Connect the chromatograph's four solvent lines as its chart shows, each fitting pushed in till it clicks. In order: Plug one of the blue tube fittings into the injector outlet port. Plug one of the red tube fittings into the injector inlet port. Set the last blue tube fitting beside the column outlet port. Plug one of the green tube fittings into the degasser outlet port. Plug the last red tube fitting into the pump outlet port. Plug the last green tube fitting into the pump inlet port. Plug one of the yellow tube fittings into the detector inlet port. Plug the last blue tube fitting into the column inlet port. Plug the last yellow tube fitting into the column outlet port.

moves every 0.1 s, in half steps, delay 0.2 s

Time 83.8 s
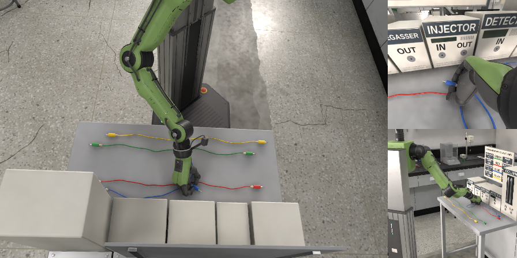C562 R526753326550583475455500411004t518532606i519559608m507543574r490541566e470689416

Rt500502499i500496498
Rt502513492i503486491m500500498r500500498
Rt503523485i505478483m500500497r500500497
Rt504527481i506476480m500500497
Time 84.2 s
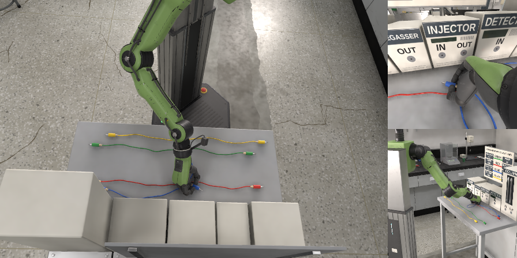C562 R526752326550583475455500411001t517533607i518556609m507543574r490541566e470689416

Rm500500497r500500497
Ri506476480m500500497r500500497
Rm500500497
Rt504528480i506475480m500500497r500501497
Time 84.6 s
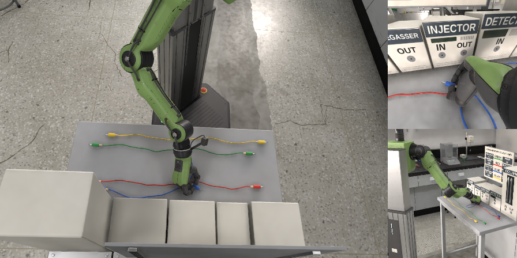C562 R526753326550583475455500410001t518534607i519556608m507543570r490541562e470689416

hold
Rm500500497r500501497
hold
hold
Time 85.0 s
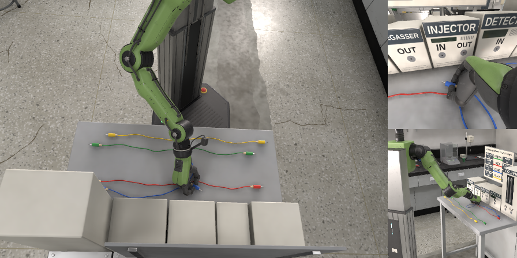C562 R526752326550583475455500410001t518534608i519556609m507544567r490542559e470689416

R500488500500502500500t504528479m500501498r500501498
R500474500500506500500
R499468498502512499500
R499468496503520497500
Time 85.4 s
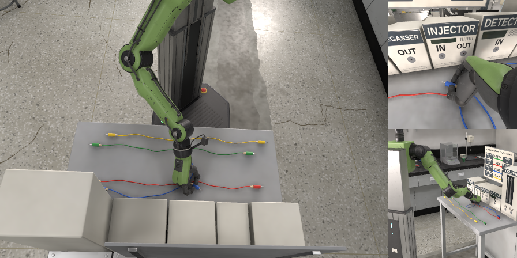C562 R525750326549583475454500411001t518534608i519556609m507544564r490543556e469688416

R496464493505526494500
R493460490504532493500
R490460488504536493500
R488464489504536493500
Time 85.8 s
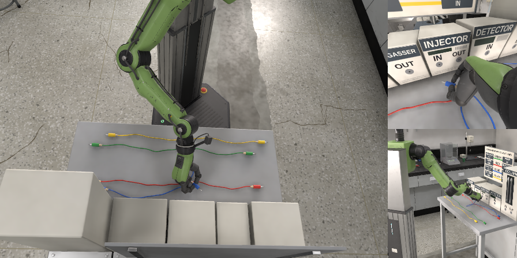C562 R525744325547583469441504419001t518534608i519556609m507545563r490543556e468686414

R486472490504536493500
R485478492504536493500
R484486495504536493500
R482492495504536493500
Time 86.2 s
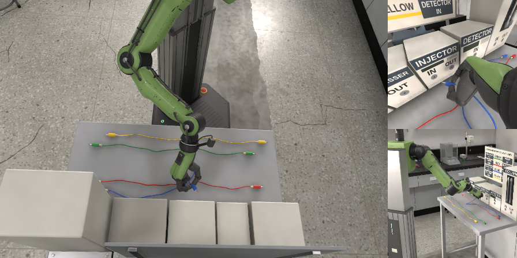C562 R522737322543581460423510437001t518534608i519556609m507545563r490543556e470686411

R482498495504536493500
R482502495504536493500
R482508497504536493500
R482512497504536493500
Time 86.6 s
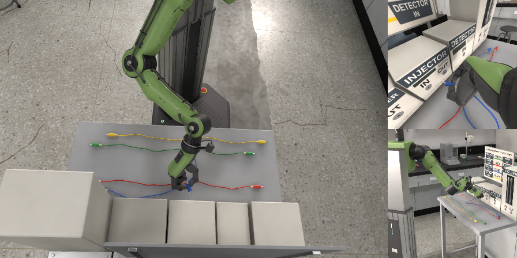C562 R517736321535580451409517463001t518534608i519556609m507545563r490543556e474687409

R482516497505532494500
R484518495505526494500
R488518495503522495500
R491516497503516497500
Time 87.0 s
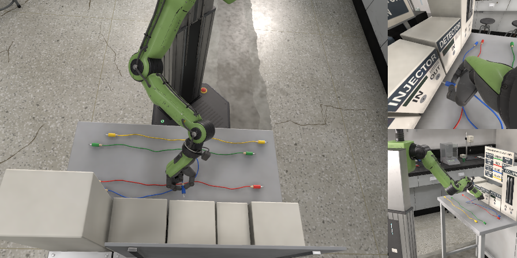C562 R514738320527580447404522483001t518534608i519556609m507545563r490543556e479689407

R493510498501510498500
R496506499500506500500
R498502499
R500500500500502500500
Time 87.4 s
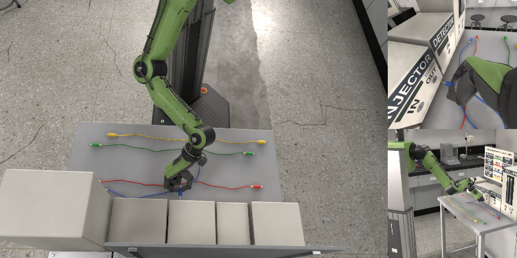C562 R512742319524580445403524494001t518534608i519556609m507545563r490543556e482690406

R500500500
hold
hold
R502498493501500502500
R502494485503500503500
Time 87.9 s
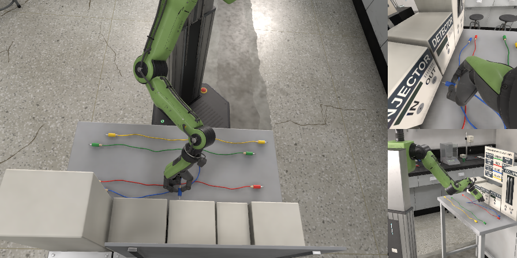C562 R512742319523580445403524495001t518534608i519556609m507545563r490543556e482690406

R503494482503500503500
R502494485503500503500
R500496487
R499498490502500501500
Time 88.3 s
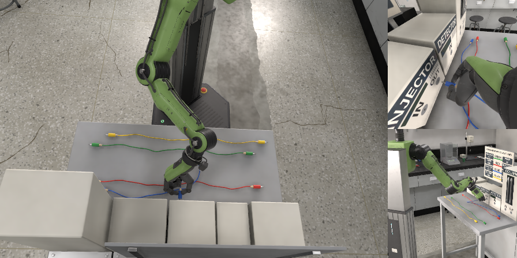C562 R512741316522582446403523495001t518534608i519556609m507545563r490543556e485690404

R497504490
R497510490
R499508490499502498500
R501500491499504498500
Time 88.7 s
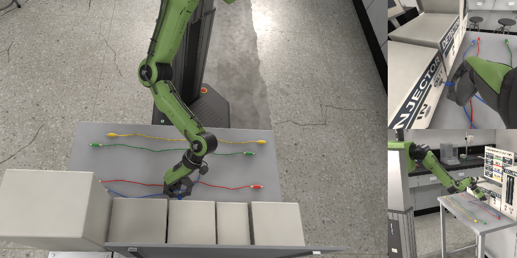C562 R512741314521583448403522496001t518534608i519556609m507545563r490543556e487689402

hold
hold
hold
hold
